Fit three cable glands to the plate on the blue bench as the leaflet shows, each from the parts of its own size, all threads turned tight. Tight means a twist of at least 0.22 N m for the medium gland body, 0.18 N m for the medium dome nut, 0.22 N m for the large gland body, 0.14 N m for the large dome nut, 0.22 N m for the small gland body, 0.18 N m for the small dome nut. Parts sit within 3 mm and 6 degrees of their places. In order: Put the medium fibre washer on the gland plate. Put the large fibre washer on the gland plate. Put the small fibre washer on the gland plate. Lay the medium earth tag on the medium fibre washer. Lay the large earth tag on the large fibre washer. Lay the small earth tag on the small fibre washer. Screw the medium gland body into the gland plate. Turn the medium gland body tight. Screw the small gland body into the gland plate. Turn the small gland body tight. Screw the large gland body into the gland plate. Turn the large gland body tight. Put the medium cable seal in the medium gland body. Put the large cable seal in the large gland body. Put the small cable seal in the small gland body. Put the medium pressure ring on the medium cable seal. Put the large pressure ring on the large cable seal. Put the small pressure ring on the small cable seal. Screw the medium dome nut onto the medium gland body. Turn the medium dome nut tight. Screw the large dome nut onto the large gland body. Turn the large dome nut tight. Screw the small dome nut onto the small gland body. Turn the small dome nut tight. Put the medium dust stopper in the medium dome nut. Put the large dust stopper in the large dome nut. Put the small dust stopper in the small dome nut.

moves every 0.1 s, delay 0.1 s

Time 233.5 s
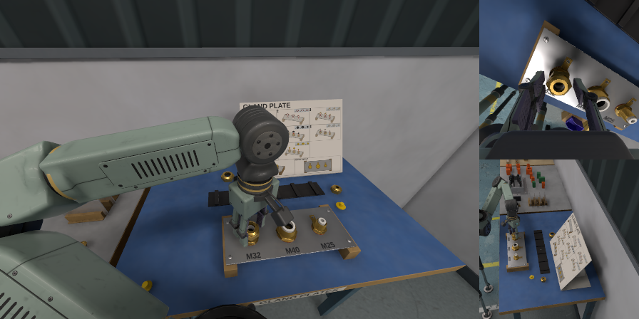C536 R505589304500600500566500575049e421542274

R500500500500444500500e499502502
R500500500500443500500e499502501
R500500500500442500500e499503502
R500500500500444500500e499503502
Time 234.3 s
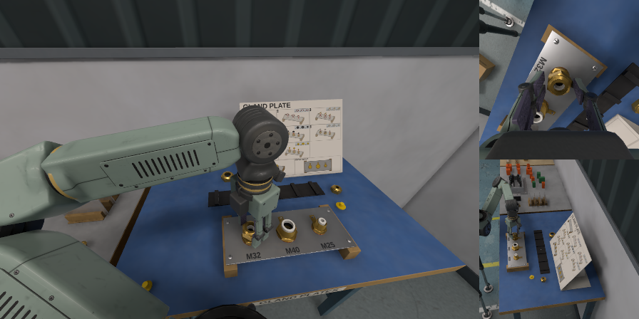C536 R505589304500600500422500562049e421542274

R500500500500443500500e499502502
R500500500500443500500e499502502
R500500500500444500500e500502502
R500500500500444500500e500502501
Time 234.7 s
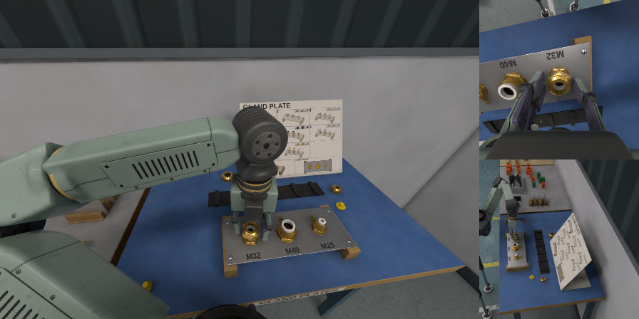C536 R505589304500600500401500486049e421543275

R500500500500443500500e501498498
R500500500500444500500e501497498
R500500500500447500500e500498498
R500500500500466500500e500500500
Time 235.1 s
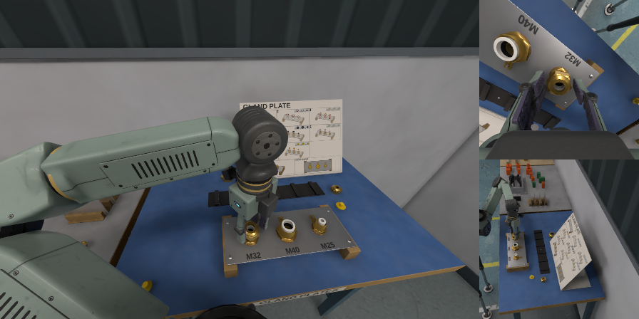C536 R505589304500600500441500419049e421542274

hold
R500500500500498500500
hold
R500500500500501500485
R500500500500506500500
